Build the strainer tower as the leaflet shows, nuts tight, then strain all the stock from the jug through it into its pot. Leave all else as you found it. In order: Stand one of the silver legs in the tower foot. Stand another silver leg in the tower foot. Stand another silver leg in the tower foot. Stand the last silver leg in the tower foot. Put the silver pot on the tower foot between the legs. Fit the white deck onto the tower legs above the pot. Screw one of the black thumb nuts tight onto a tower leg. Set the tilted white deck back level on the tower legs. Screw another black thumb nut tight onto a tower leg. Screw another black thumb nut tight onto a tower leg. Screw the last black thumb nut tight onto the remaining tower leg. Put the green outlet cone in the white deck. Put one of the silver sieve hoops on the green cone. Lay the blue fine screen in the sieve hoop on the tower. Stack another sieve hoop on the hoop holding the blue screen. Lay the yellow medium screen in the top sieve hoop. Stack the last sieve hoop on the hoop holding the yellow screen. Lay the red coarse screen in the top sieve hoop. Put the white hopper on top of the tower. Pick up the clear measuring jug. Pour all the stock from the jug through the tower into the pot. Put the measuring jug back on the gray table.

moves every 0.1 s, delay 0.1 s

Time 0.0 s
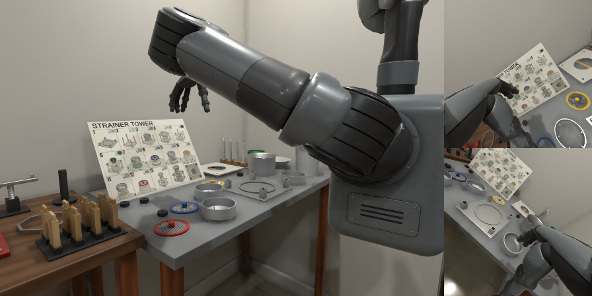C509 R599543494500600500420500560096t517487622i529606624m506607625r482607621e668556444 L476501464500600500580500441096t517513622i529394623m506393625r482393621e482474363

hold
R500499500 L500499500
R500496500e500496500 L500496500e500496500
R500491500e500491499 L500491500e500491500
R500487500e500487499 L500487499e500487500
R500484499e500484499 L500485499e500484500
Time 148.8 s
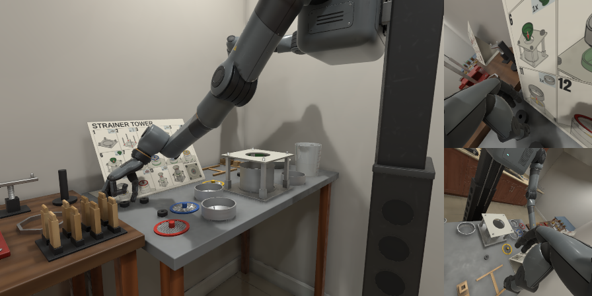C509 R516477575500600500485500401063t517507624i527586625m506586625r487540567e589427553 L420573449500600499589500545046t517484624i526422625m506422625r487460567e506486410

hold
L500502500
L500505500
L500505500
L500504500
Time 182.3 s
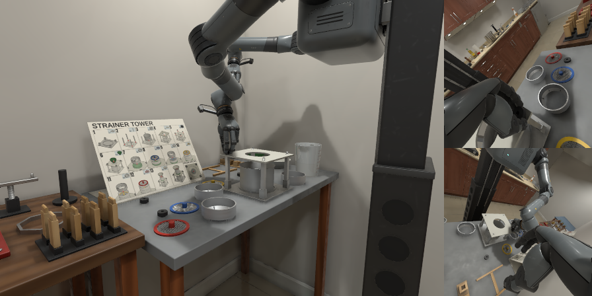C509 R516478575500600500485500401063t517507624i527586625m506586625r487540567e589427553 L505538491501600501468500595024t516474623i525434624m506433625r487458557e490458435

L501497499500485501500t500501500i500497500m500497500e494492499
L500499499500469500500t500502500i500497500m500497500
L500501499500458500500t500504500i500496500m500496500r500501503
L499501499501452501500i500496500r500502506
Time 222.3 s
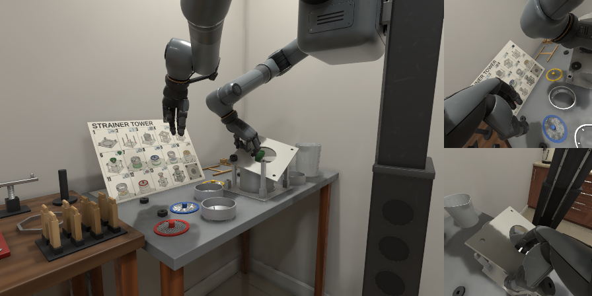C509 R523539495506586551583524450054t517509624i526578625m506580625r487540567e559454528 L466516445499600499540499408035t517479624i526427625m506427625r487460566e500449338

Rt500502500i500500501m500498499
Rt501518499i500493499m500491498r500500499
Rt502534494i499485497m500484496r500500497
Rt504543488i498479494m500479493
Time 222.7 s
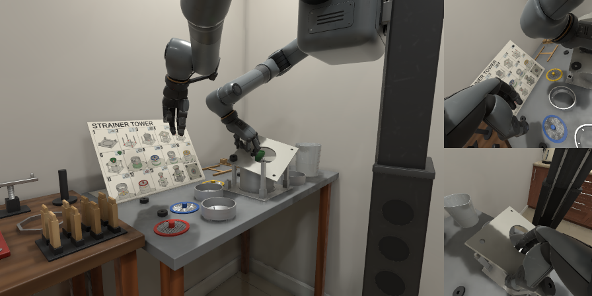C509 R523539495506586551583524450049t517511624i526575625m506578624r487540566e559454528 L466516445499600499540499408035t517479624i526427625m506427625r487460566e500449338

Rt504542488r500500497
Rt505544486i498476493m500477492r500500497
Rt505543487m500477493r500500497
Rr500500497
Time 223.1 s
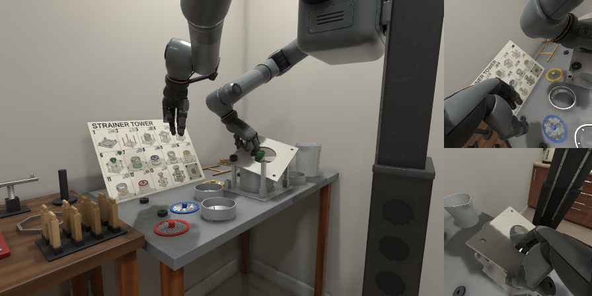C509 R523539495506586551583525450046t516513624i526575625m506577624r487540562e559454528 L466516445499600499540499408035t517479624i526427625m506427625r487460566e500449338

hold
Rt505544486r500501497
hold
R500499500
R501495503r500501499
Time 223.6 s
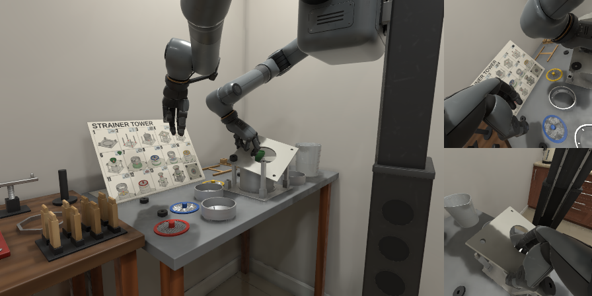C509 R523539495506586551583525450046t516513624i526574625m506577625r487541558e559454528 L466516445499600499540499408035t517479624i526427625m506427625r487460566e500449338

R502489507
R502483510499500500500
R502481511498501500500r500501499
R501484510496501500500
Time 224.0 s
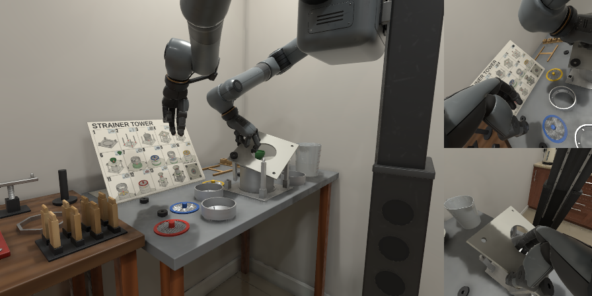C509 R524535497505586551583524450046t516513624i526575625m506577625r487542557e561452532 L466516445499600499540499408035t517479624i526427625m506427625r487460566e500449338

R500488508494501501500
R499492506493502501500
R500495505493502501500
R499497504493502501500
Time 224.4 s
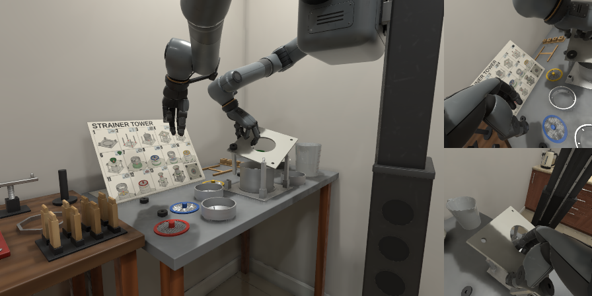C509 R524530501505590544582522446046t516513624i526575625m506577625r486543556e565448537 L466516445499600499540499408035t517479624i526427625m506427625r487460566e500449338

R499497504493502500500
R499497504493502500500
R500498503493502501500
R500499502493502501500
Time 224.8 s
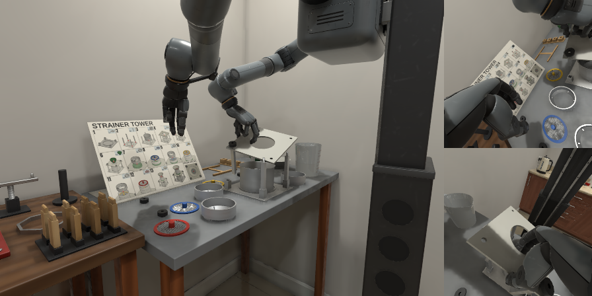C509 R523529502505594534580517442046t516513624i526575625m506577625r486543556e569448539 L466516445499600499540499408035t517479624i526427625m506427625r487460566e500449338

R499500502493502501500
R499500503492502501500
R499500502492502501500
R499501501493502501500
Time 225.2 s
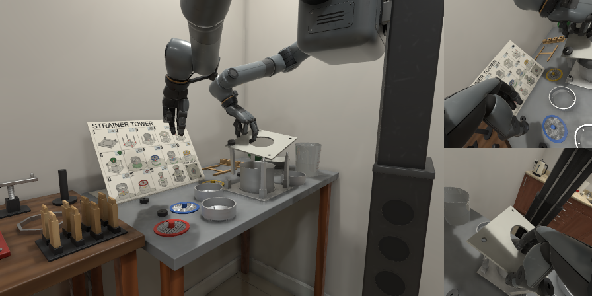C509 R523529503504597523578511438046t516513624i526575625m506577625r486543556e572448541 L466516445499600499540499408035t517479624i526427625m506427625r487460566e500449338

R499501501493502501500
R499502501493502501500
R498502500493502501500
R498503499492502501500
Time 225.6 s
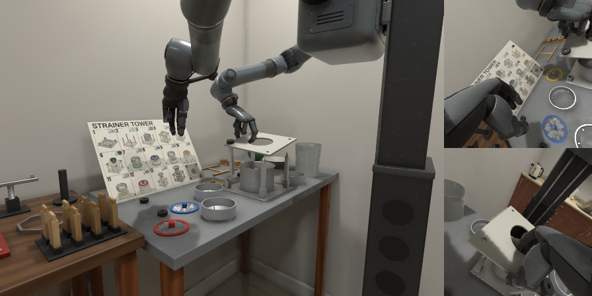C509 R522530503503599513576506435046t516513624i526574625m506577625r486543556e575450542 L466516445499600499540499408035t517479624i526427625m506427625r487460566e500449338

R498504499492502501500
R496506497494502501500e499502498
R496507495495501500500t506544486
R498504496497500500500
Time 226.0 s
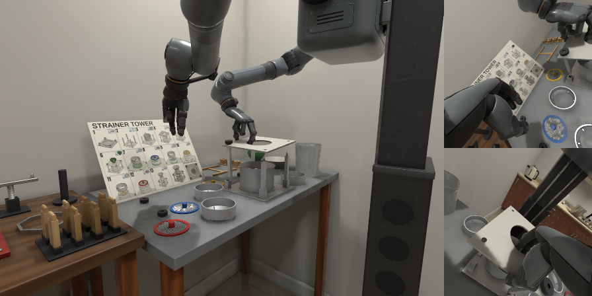C509 R521532502502600503574501432046t516513624i526574625m506577625r486543556e576451542 L466516445499600499540499408035t517479624i526427625m506427625r487460566e500449338

R499501499
hold
hold
hold
